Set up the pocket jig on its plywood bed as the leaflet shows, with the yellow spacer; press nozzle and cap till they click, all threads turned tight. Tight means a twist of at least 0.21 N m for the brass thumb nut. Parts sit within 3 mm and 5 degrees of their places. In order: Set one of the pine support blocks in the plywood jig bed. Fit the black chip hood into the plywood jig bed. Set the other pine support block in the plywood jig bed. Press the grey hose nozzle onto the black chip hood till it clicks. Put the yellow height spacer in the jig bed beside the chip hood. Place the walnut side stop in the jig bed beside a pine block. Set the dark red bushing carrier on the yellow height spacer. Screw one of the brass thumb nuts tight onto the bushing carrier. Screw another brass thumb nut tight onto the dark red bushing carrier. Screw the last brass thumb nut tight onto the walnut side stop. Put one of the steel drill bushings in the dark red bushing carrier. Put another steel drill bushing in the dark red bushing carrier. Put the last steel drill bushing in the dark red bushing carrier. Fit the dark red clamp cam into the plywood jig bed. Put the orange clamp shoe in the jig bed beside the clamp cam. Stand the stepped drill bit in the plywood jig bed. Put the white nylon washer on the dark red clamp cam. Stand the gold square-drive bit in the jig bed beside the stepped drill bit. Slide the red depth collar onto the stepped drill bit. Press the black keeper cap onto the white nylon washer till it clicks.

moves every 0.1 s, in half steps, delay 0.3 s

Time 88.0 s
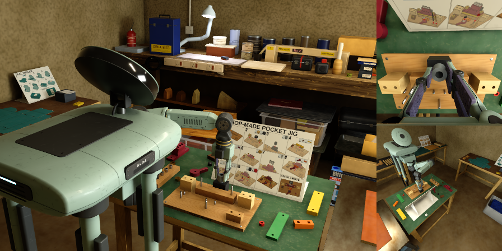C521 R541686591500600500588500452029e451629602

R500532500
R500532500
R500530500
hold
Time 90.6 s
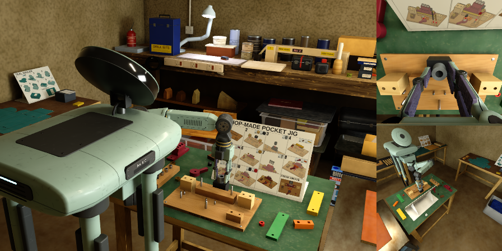C521 R541685591500600500588500452038e451627602

R593500467e602526506
R600508466e607514495
R599508465
R597510464
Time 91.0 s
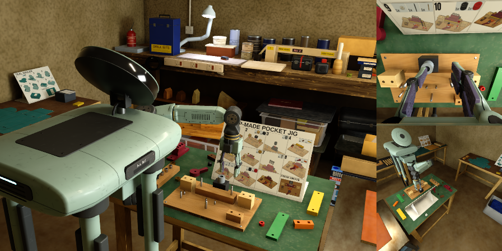C521 R556679585500600500588500452055e468629602

R598510467
R598508467
R601508464
R601510464
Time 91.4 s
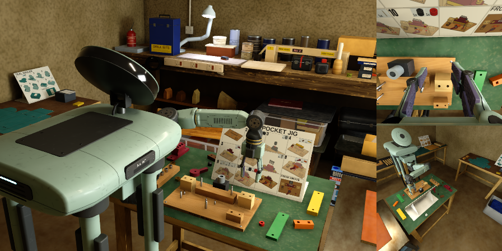C521 R575680578499600500588500452055e490629598

R598510467
R600508468
R602508467
R600510466
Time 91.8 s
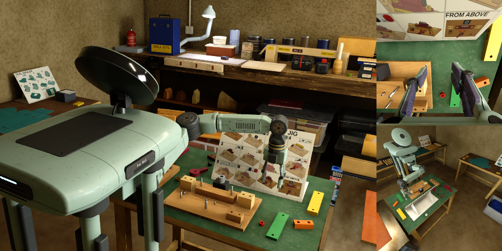C521 R599682570499600499588500452055e511632587

R595512468
R584520474
R574528476
R557534484
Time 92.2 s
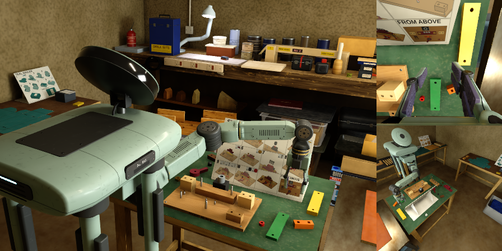C521 R620684562499600499588501452055e531636569

R535542489
R516538498
R505522502
hold
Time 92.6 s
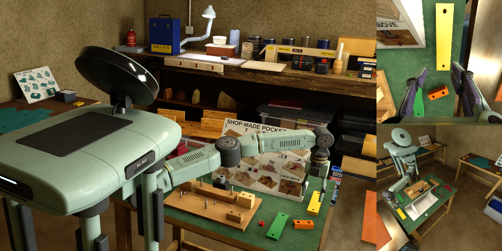C521 R632692558499600499588500452055e543643550

R502500501
hold
hold
R501514503
